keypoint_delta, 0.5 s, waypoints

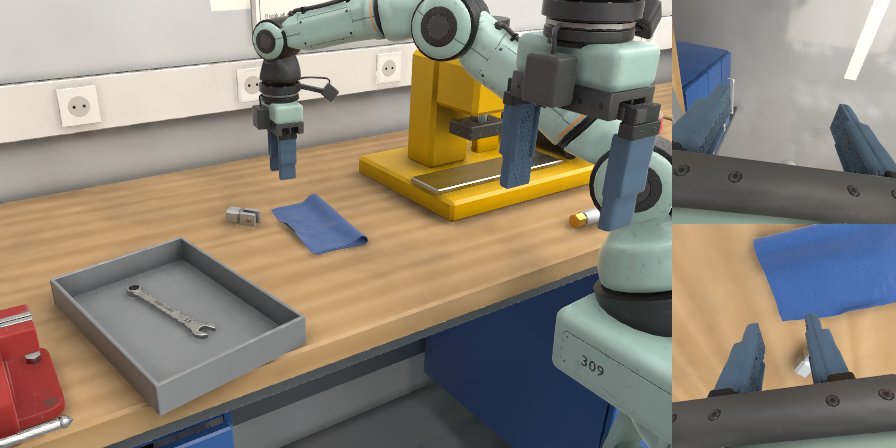R -94 387 1084, 0 100 0, 40 0 -92, 40. L 187 197 496, 0 100 0, 52 0 -86, 94. Camera 470, 0 42 91, 100 0 0

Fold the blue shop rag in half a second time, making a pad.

R501512502503501492499500503 L500500500
